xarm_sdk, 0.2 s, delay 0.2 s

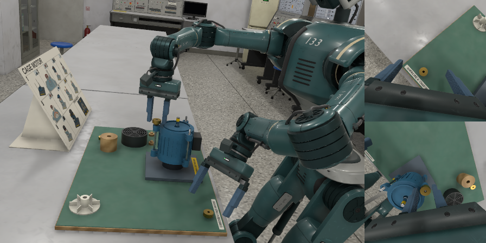R 505 -25 175, 0 0 -100, 95 -31 1, 34. L 372 224 63, 44 31 -84, 57 -82 0, 110. Base. Camera 571 962 540, -13 -93 -35, -99 10 11
right.set_servo_cartesian([505.4, -24.8, 175.0, 179.7, 0.1, 72.1])
right.set_gripper_position(265)
left.set_servo_cartesian([372.5, 223.7, 63.1, -180.0, -32.8, 35.0])
left.set_gripper_position(850)
base.move(0.0, 0.0, 0.0)

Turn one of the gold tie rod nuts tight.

right.set_servo_cartesian([506.4, -25.0, 174.7, 180.1, -0.2, 124.2])
left.set_servo_cartesian([372.5, 223.5, 63.4, -180.1, -32.9, 35.0])
base.move(0.0, 0.1, 0.0)
